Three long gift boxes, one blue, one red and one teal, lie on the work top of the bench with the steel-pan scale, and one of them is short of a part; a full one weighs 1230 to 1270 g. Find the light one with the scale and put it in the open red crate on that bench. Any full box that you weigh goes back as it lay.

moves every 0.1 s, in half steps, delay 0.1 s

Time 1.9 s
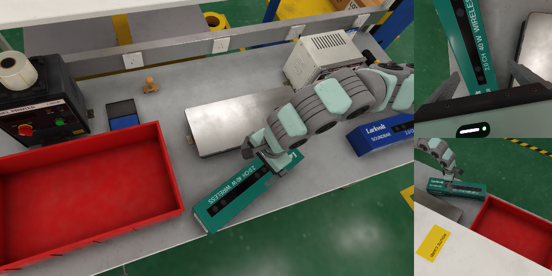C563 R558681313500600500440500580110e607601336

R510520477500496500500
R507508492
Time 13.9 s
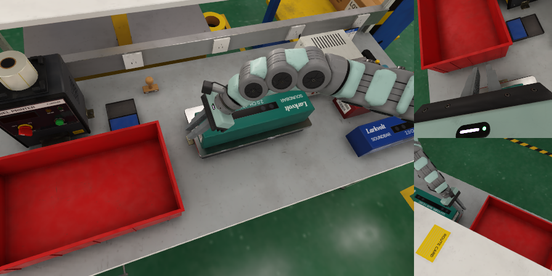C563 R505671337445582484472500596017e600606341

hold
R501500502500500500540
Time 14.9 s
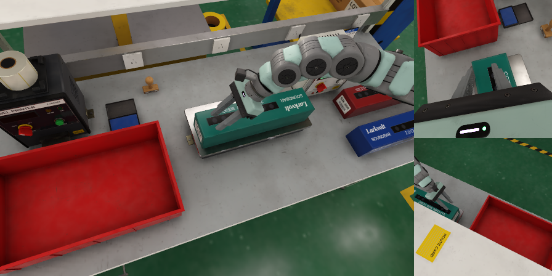C563 R528669349445582484470499595045e621607352

R590494546497496500540
R589494552499498498540
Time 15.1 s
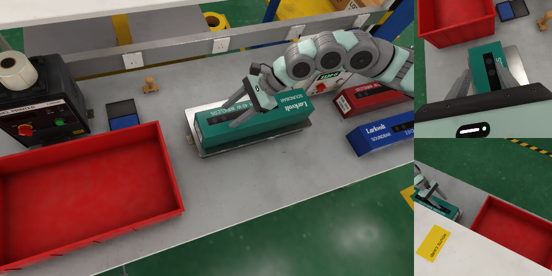C563 R537668353445582483469499595063e630607356

R586494547499498498540
R578496540497496500534e570486521
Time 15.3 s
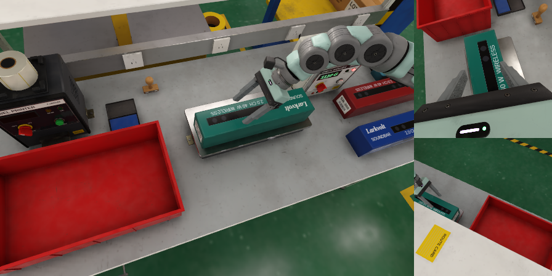C563 R547667358446582483469499595081e639606359

R562496533
R540496525
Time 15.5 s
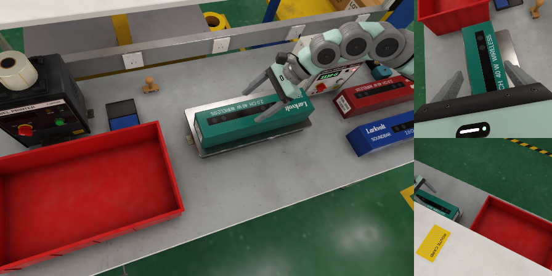C563 R555667362446582482468500595099e647604361

R517498512
R505500506
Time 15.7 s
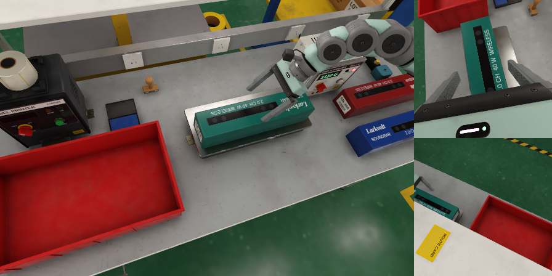C563 R558667364446582481467500595110e651604362

hold
hold
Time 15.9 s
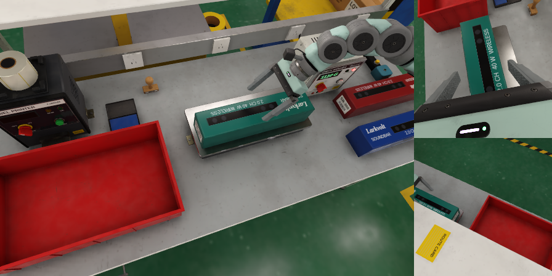C563 R559667364446582481467500595110e652604362

R500518500
R502536499
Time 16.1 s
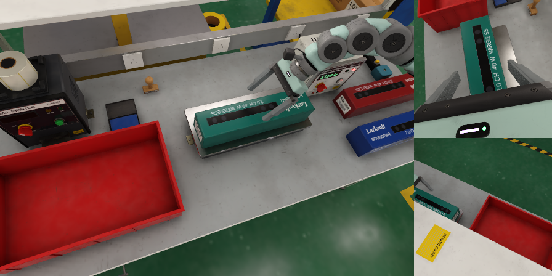C563 R558667365446582481467500595110e651604362

R502548499
R500552500
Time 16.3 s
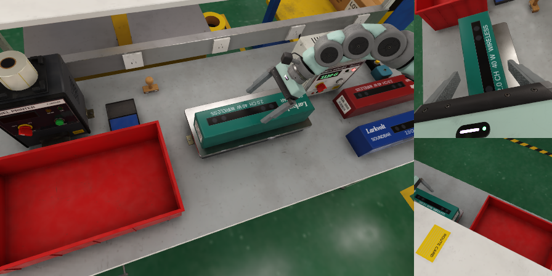C563 R559672364446582481467501595110e651606361

R500554500
R503556500
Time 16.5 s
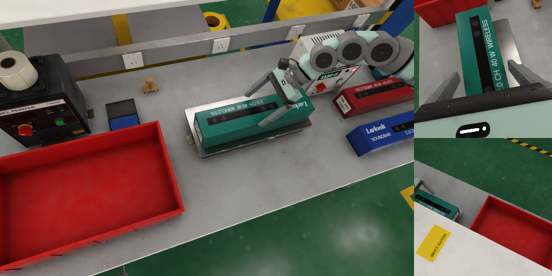C563 R558677364446582480467501594110e650609360

R502554499503500500500
R500552500
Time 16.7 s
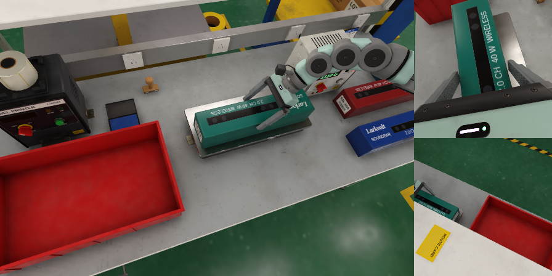C563 R559684364446582480467501594110e649612358

R501544502
R500532500
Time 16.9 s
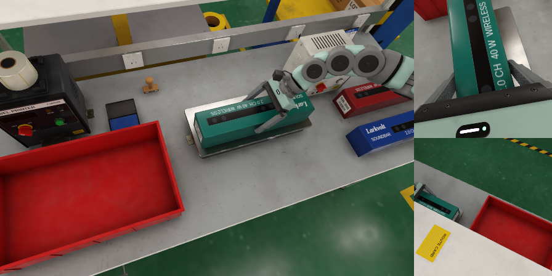C563 R559688364445582481467500594110e648615357

R501516502
R503506500
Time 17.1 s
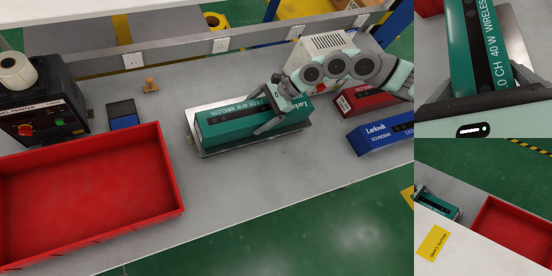C563 R558692364445582481467500594110e647617356

hold
hold
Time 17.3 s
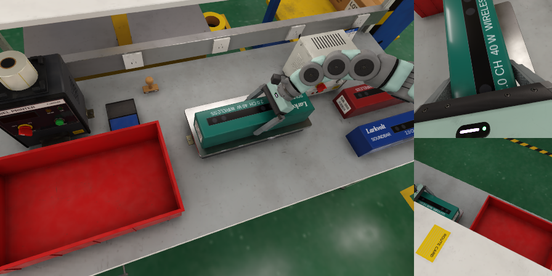C563 R559692364446582481467500594110e647617355

R500500500500500500460
R500500500500500500460
R500500500500500500460
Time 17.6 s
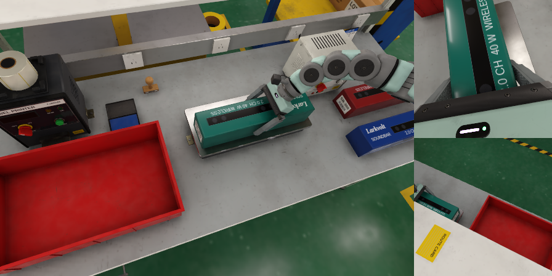C563 R559692364446582481467500594110e647617355

hold
R500500500500500500460
